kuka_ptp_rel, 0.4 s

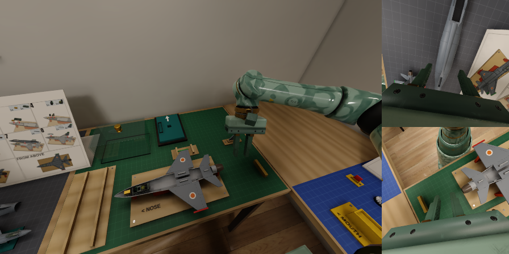R joints 96 58 -86 109 155 -124 113, 397 -256 921, -42 13 -90, 29 96 1, 24. L joints 91 76 -85 72 121 -101 -64, 479 590 871, 0 0 -100, 100 0 0, 64. Torso joints 248. Base. Camera 185 -23 1287, 70 -20 -68, -28 -96 0

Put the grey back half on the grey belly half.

R: PTP_REL {A1 -0.01, A2 0.06, A3 1.75, A4 3.60, A5 -3.01, A6 -9.60, A7 -15.76}
L: PTP_REL {A1 -1.78, A2 -0.45, A3 -0.20, A4 -1.30, A5 -0.85, A6 2.66, A7 -2.05}
